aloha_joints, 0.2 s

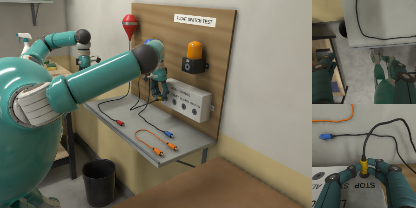R joints 132 40 -94 74 107 -79 -39, 597 -20 124, 17 3 -99, -15 99 0, 10, tips 0 -13 143, 12 14 145, -12 14 145. L joints 74 96 -22 135 -66 102 -25, 334 285 130, 0 0 -100, 0 -100 0, 126, tips 0 75 145, 12 -74 147, -12 -74 147. Torso joints 404. Base. Camera 18 -983 545, 46 80 -38, 87 -49 4
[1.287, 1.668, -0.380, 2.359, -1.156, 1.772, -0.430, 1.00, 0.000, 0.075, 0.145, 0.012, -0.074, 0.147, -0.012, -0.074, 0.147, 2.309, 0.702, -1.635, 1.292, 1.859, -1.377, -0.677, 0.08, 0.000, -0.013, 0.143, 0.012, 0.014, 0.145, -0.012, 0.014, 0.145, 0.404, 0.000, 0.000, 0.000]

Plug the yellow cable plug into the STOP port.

[1.287, 1.665, -0.382, 2.356, -1.159, 1.773, -0.432, 1.00, 0.000, 0.075, 0.145, 0.012, -0.074, 0.147, -0.012, -0.074, 0.147, 2.300, 0.680, -1.632, 1.239, 1.856, -1.381, -0.707, 0.00, 0.000, 0.015, 0.127, 0.012, -0.011, 0.133, -0.012, -0.010, 0.134, 0.404, 0.000, 0.000, 0.000]
